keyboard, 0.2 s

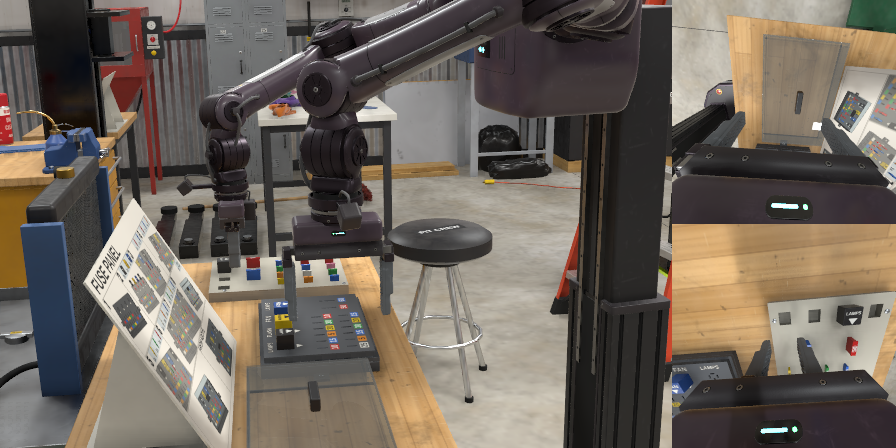R -212 504 1618, 0 100 -1, -10 1 100, 37. L -8 402 1062, 0 100 0, -99 0 -10, 110. Base. Camera 565, -1 26 96, 100 3 0

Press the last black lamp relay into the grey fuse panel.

R> a16 f1 w46
